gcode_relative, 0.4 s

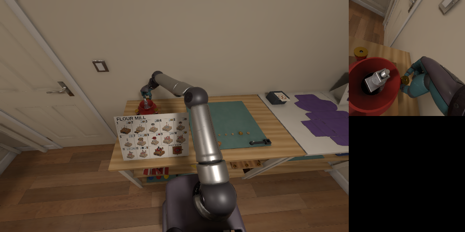R 723 304 158, 0 -1 -100, 49 87 0, 12, tips 15 28 124, 15 64 126, 7 45 70, -10 42 62, -21 41 56. Base. Camera 22 149 759, 65 -5 -76, -8 -100 0

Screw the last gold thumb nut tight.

G91 G1 X-0.3 Y0.1 Z-0.3 A0.0 B0.0 C0.0 S18.9
M100 (thumb) -8.7 -10.3 1.9
M100 (index) 5.6 9.8 2.0
